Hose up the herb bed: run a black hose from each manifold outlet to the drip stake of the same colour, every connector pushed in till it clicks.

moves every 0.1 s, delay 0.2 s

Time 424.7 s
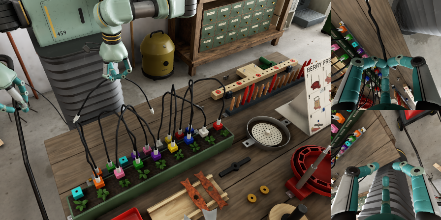C545 R389627382513599506416508553037t500474647i523514647m477513647e313579385 L453631423492600496448500585001t500512632i505496632m494495631e513579465

R500504502500491501500 L471458465497496506500
R500503502500493501500 L475464470497496506500
R500502502500495501500 L480471477
L488482487498498503500
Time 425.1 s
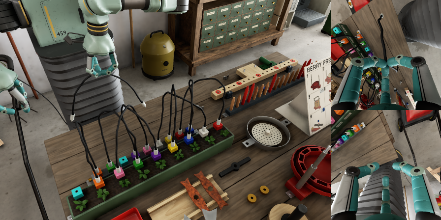C545 R389629382511599507410507544037t500474647i523514647m477513647e313580385 L443619412486599492443499582001t500512632i505496632m494495631e505573458

L494490494t500493496
hold
hold
hold
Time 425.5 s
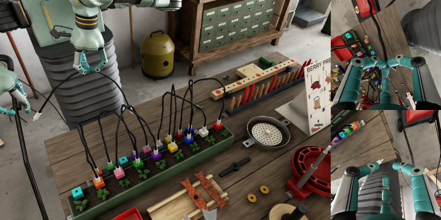C545 R389629382510599507409506541037t500474647i523514647m477513647e314580385 L439613407483598490442498581001t500512632i505496632m494495631e502571456

hold
hold
hold
hold
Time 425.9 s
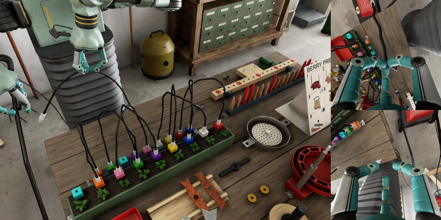C545 R389629382510599507409506541037t500474647i523514647m477513647e314580385 L439613406482598490442498581001t500512632i505496632m494495631e502571456

hold
hold
hold
hold
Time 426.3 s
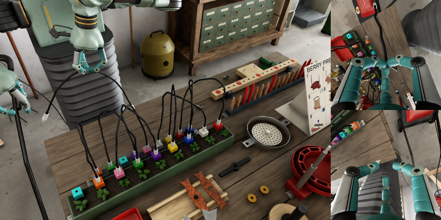C545 R389629382510599507409506541037t500474647i523514647m477513647e314580385 L439613406483598490442498581001t500512632i505496632m494495631e502571456

hold
hold
hold
hold
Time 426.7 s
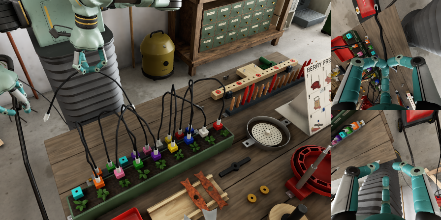C545 R389629382510599507409506541037t500474647i523514647m477513647e314580385 L439613407483598490442498581001t500512632i505496632m494495631e502571456

hold
hold
hold
hold
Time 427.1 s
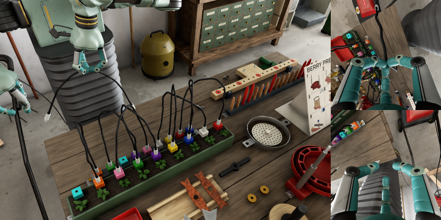C545 R389629382510599507409506541037t500474647i523514647m477513647e314580385 L439613407483598490442498581001t500512632i505496632m494495631e502571456

R506499505499503502500
R513499510497506504500
R523499517495510508500
R531500522493513510500
R534504523493514511500
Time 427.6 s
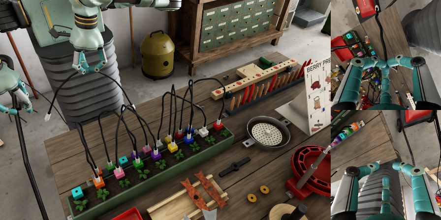C545 R392629384507600505411504545037t500474647i523514647m477513647e318579383 L439613406483598490442498581001t500512632i505496632m494495631e502571456

R532510521493513510500
R523514515495510507500
R513516510
R505512505
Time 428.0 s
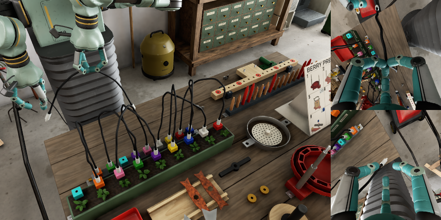C545 R401631389497600498417499556037t500474647i523514647m477513647e331576379 L439613407482598490442498581001t500512632i505496632m494495631e502571456

hold
R500502502500500500500
hold
hold
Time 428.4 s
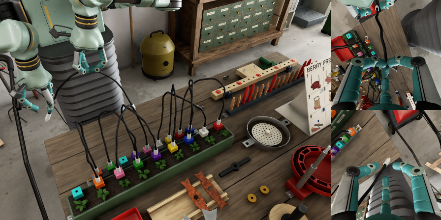C545 R402635391495600497419498559037t500474647i523514647m477513647e337578378 L439613406483598490442498581001t500512632i505496632m494495631e502571456

hold
R500504501
R500511501
R499520502501500500500
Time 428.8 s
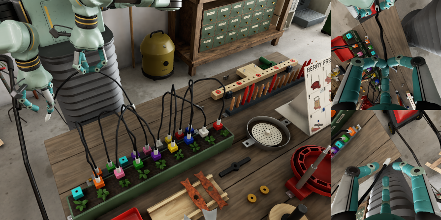C545 R403636391495600497419498559037t500474647i523514647m477513647e337578378 L439613407482598490442498581001t500512632i505496632m494495631e502571456

R499526502501500499500
R500525502
R500520501
R500511501
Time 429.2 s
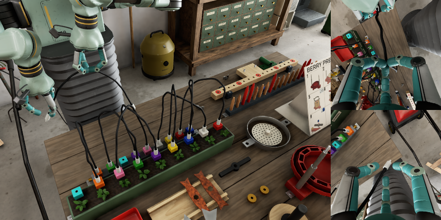C545 R402643391495600498419497559037t500474647i523514647m477513647e337583377 L439613407482598490442498581001t500512632i505496632m494495631e502571456

hold
hold
Rt500505500i496497500m503498500
Rt500511500i490494500m510494500
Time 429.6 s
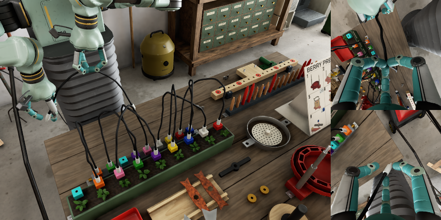C545 R402646391496600498419498559037t500474647i523514647m477513647e336585377 L439613407483598490442498581001t500512632i505496632m494495631e502571456

Rt500508497i490494496m509495496
Rt500503500i497498500m502499500
Rt500502500i497498499m502499500
Rt500513495i485491492m515491493
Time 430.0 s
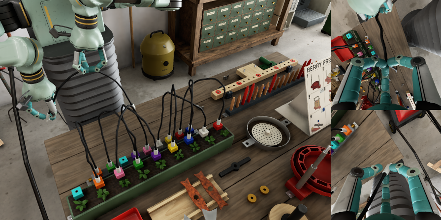C545 R402646391496600498419498559017t500483645i514508645m485508645e336585377 L439613407483598490442498581001t500512632i505496632m494495631e502571456

Rt500502501i498499501m501500501
Rt500503498i496498498m504498498
Rt500513493i485492490m516491490
Rt500520488i477487482m524486482
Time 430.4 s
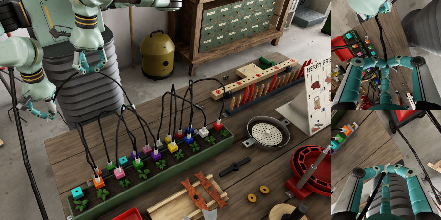C545 R402646391496600498419498559012t500485646i511506645m487508646e336585377 L439613407483598490442498581001t500512632i505496632m494495631e502571456

Rt500520488i477486482m525485481
Rt500524484i472484476m529482475
Rt500525483i472483475m530481474
Ri472483475
